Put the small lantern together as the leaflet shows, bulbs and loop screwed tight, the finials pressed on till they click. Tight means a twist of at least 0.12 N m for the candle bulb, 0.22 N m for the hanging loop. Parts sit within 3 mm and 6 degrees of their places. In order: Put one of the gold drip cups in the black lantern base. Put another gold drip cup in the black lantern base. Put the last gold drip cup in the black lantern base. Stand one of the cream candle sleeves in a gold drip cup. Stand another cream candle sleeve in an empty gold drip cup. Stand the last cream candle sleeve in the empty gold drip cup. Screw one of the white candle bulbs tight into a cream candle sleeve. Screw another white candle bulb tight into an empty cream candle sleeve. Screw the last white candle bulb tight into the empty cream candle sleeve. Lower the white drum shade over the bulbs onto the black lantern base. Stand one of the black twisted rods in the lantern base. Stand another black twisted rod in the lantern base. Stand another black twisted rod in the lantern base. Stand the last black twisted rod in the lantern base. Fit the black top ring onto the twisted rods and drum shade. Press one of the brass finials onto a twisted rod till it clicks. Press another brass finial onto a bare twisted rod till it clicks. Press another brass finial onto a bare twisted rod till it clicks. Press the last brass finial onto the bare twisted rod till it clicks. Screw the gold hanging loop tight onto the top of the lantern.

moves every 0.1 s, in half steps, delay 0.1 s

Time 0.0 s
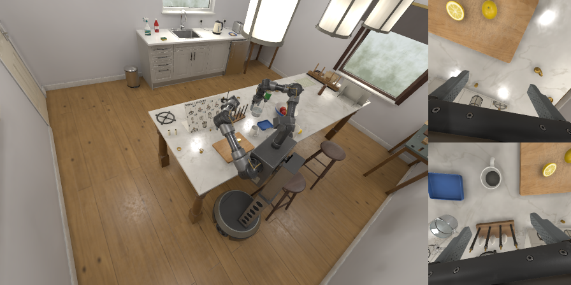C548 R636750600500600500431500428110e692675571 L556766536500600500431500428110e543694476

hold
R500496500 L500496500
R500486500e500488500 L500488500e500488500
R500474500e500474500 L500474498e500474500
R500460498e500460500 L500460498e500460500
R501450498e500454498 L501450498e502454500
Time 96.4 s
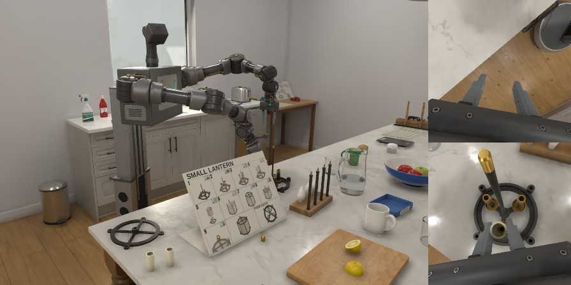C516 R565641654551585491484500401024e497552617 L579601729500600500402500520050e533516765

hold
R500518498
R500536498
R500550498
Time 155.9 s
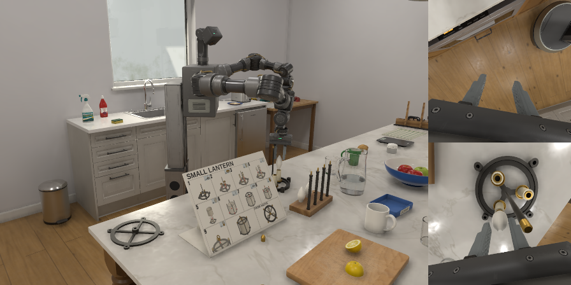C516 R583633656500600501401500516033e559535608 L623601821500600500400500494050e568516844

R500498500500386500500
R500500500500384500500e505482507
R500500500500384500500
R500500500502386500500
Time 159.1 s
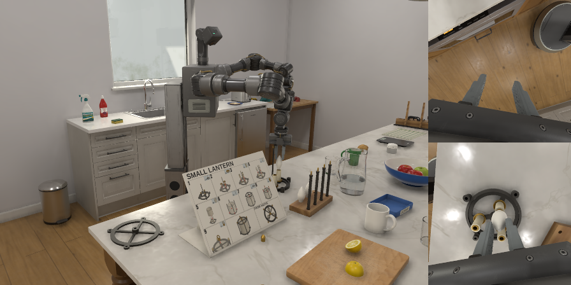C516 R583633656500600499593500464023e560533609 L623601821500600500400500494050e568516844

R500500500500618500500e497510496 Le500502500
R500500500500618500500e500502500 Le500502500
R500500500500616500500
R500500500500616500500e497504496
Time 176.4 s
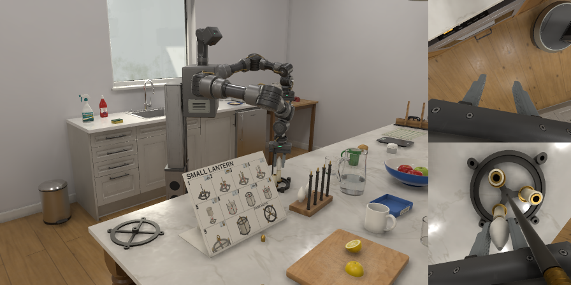C516 R583644656500600500405500532031e559547608 L623601821500600500400500494050e568516844

R500500498500592500500
R500500498500592500500
R500500498500588500500e498506498
R500500498500568500500
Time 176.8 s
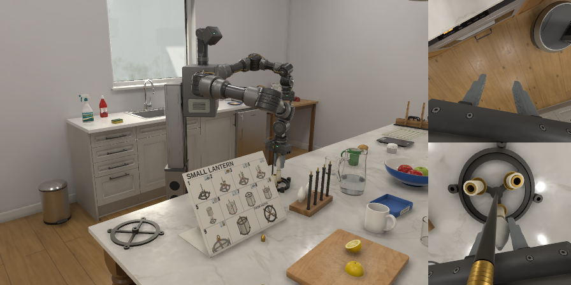C516 R583644656500600501442500581031e558549607 L623602821500600500400500494050e568516844

R500500498500542500500
R500500500500528500500
R502500500500526500500
R502500500500526500500
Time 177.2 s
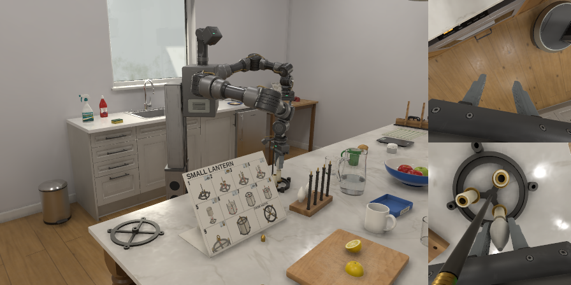C516 R583644656500600500467500594032e557549607 L622601821500600500400500494050e568516844

R502500500500524500500
R502500500500516500500
hold
R500500498500504500500
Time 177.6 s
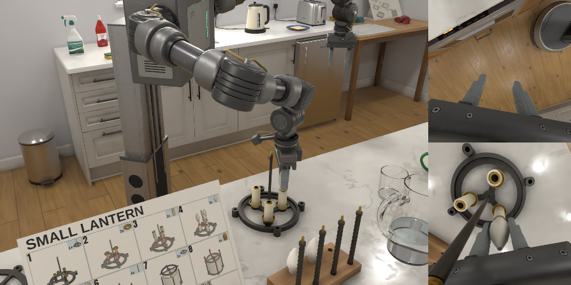C528 R548668502501600500501500600031e511574460 L623625654500600500401500517050e576540689

hold
hold
R500500500500504500510
R500500500500504500505
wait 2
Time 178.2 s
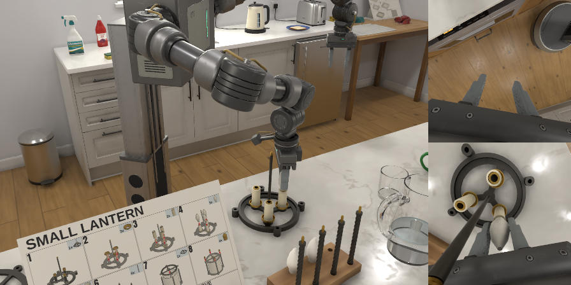C528 R548668502501600500502500600040e511574460 L623625654500600500401500517050e576540689

R500498500500500500500
hold
R500484500
R498460501e500468496
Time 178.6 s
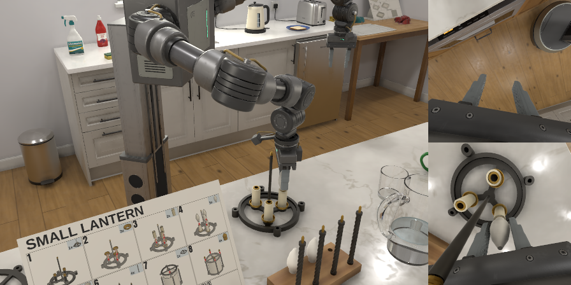C528 R548668502501600500503500600036e511574460 L623626654500600500401500517050e576540689

R499430498e502436495
R499406498e503406497 Le500502500
R500416477500506500514e488410490
R498450437498514501500
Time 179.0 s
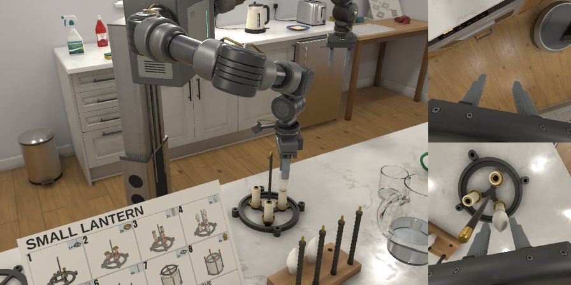C528 R548656502501600500503500600036e511563459 L623625654500600500401500517050e576540689

R495490401501520502500
R496510386501522502500
R497516384500524500500
R497516386500524500500
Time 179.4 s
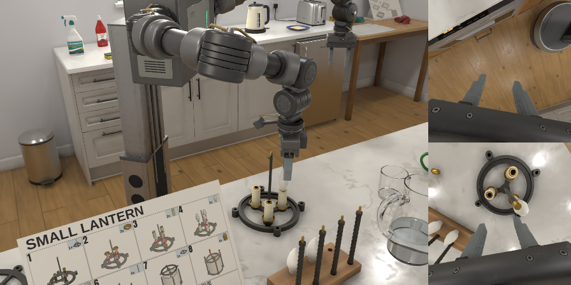C528 R547651486500600500514500599050e502557453 L623626654500600500401500517050e576541689

R495514391500524500500e457502476
R495514391498524501500
R496514388498524501500
R497516386498524501500
